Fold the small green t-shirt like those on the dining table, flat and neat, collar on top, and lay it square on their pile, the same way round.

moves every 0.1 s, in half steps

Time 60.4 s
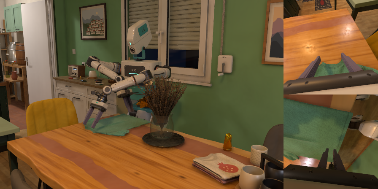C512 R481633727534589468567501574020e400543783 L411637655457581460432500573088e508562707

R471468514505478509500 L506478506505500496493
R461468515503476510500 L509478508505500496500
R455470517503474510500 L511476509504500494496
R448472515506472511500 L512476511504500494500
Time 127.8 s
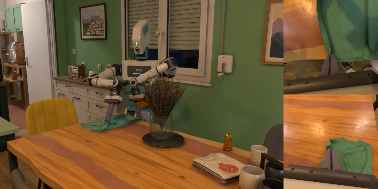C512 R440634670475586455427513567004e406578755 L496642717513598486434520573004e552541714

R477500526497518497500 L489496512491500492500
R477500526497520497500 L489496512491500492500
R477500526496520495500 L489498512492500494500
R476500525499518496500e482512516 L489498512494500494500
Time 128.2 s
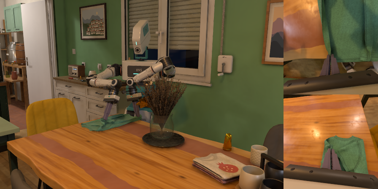C512 R436633675471585456436517575004e402579758 L494642719518596481435527571004e544540716

R478502524499516496500 L489498512493502492500
R480504523497516497500 L489500512491500492500
R482508521497516497500 L489502512492500494500
R482510521497516499500 L489504512492500494500
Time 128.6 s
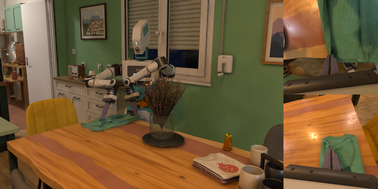C512 R431634680468585458447521582004e399581761 L491642722523594475437534570004e536540718

R483512520497514499500 L491506511494500494500
R483512520497514497500 L491506511494500494500
R483512518497514497500 L491504511494500494500
R485512518499512498500 L492504509494500496500
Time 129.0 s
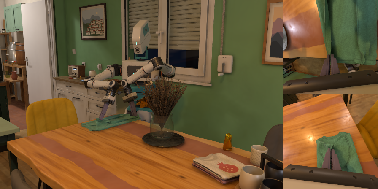C512 R427637685465585460458524588004e396583764 L489643725529591469439542567004e528541721

R485512518499510498500 L492504509494500496500
R486514515497508499500 L494504508494500496500
R488514514497508499500 L494506506496500495500
R489512512499508498500 L496506506497500497500
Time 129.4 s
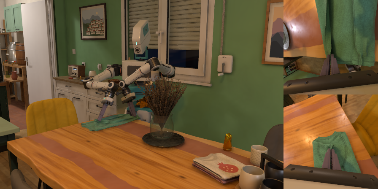C512 R424640689463585462465526590004e394585766 L487644726532589466441546566004e523542723

R491512511499508498500 L496504506497500497500
R491512511499508498500 L496502506497502497500e490516501
R492512509499506498500 L496504506497500497500e493522498
R495506504 L496504501497500499500e496514499
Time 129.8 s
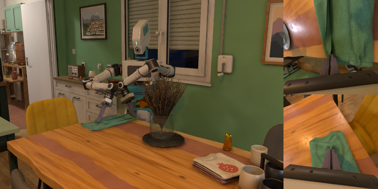C512 R422642691463585463470526592004e393586768 L486644727533587464442549565004e521546724

L498500501
hold
R500500500
hold
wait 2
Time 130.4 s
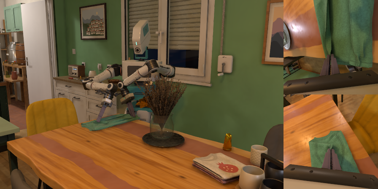C512 R421642691463585463470527592004e393586768 L486645728534587464442550565004e520546724

R499500503503500501500 L500500500503500503500
R497502505504500501500 L500502500507500508500
R496502506507500502500 L499502503512500511500
R492502507508498504500 L499502503512500511500
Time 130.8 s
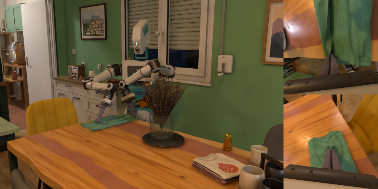C512 R421643692462586466470523593004e393586768 L486645728528591469439542568004e525545722

R492502507509498503500 L499502503514500512500
R494502506509498503500 L496502501514500512500
R496500506509498503500 L497502503514500512500
R492502507509498503500 L497500503515500514500
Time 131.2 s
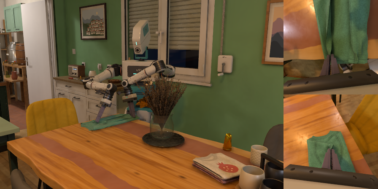C512 R419643693460587471468516593004e394585767 L485645728520595478436530571004e533546717

R492502507509498503500 L499500503515498514500
R494502506509498503500 L499500503513498513500
R496500506509500503500 L498500501509500510500
R496500506507500502500 L498502501509500508500
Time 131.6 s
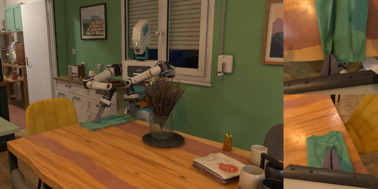C512 R418643695458588477466509594004e395584765 L485645729511599487434517573004e542547714

L499502503506500504500
hold
L500500500
hold
R500500500500500500510 L500500500500500500510
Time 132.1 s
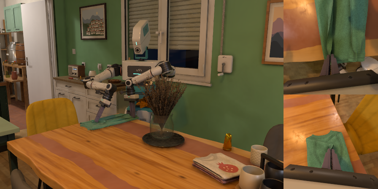C512 R418643695458588478466507594004e395584765 L485645729509599490433514573004e544548714

R499502503501500502508 L497500503500500500508
R496502508501500502516 L496502506500500500516
R497502509 L494502506
R497500509500500500514 L494502506502500499524
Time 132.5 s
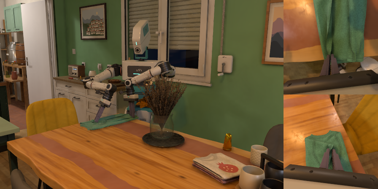C512 R417644697458588478466507594017e394584766 L484645730509599490433514573004e542548714

R496500508 L494502508
R496500508500500500507 L494502508500500500530
R498500507 L496502506
R498500507 L495502504
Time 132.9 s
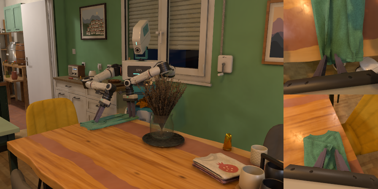C512 R416644698458588478466507594034e393584767 L483646731510599490433514573034e541548714

hold
hold
L500498500
hold
L500500500
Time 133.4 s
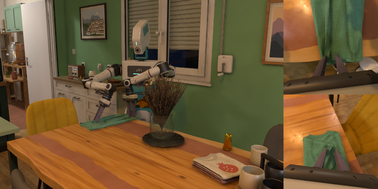C512 R416644699458588478466507594034e392584768 L482646732509599490433514573034e540548714

hold
hold
R499502503497500499500 L499500503
R498502507495498497500 L496500506497500499500
R495502510492500496500 L492502509497500497500
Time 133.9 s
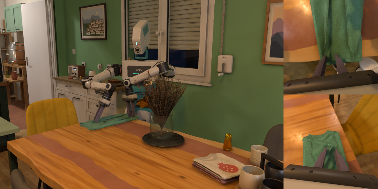C512 R416644699459588475465510593034e391584769 L482646733510599489433515573034e539548715

R495502510491500497500 L492502509497500497500
R493502511491500497500 L492502509497500497500
R494502513490500495500 L492500509497500497500
R494502513490500495500 L491500511497502497500
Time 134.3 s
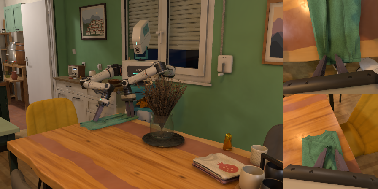C512 R414644702462587468466518592034e386585775 L480646735513598487434518573034e535549716

R495502510491500497500 L492502509
R495502510493500498500 L494502506497500499500
R496502508495500497500 L496502506
L497500503497500499500
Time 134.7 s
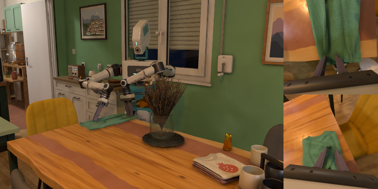C512 R413644704464586464466524591034e383586779 L479646736514598485434520573034e531549718

R499502503
L500502500
hold
hold
R500496500 L500496500
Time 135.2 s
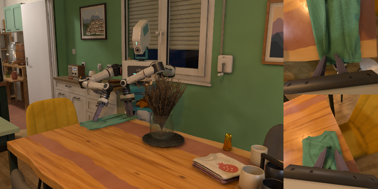C512 R413644704464586464466524591034e383586780 L478646736514598484435521573034e531549718

R500488500 L500490500
R499484498 L500486500
R499482498 L500486500
R500482500 L500486500
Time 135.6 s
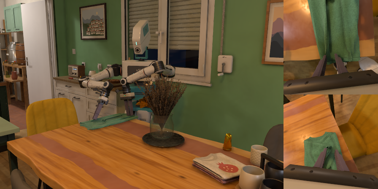C512 R413641704464586464466524591034e383584779 L478643736514598484435521573034e531547718

R500484500 L500486500
R500488500503500501500 L500490500503500501500
R500492500505502503497 L498496501506500504495
R502498499511506503500 L498500501509500508500
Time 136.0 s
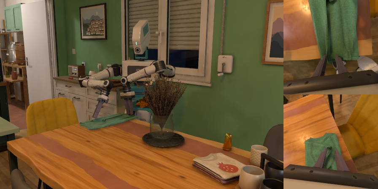C512 R413639704463586466467522592034e383583778 L478642736512598486434518573034e533546717

R504500499518508505500 L500500500512500511492
R508500493523508507500 L501500497515500514500
R511502490523508507497 L503502495517500513497
R517502486521508506500e545476445 L506502492517500513500
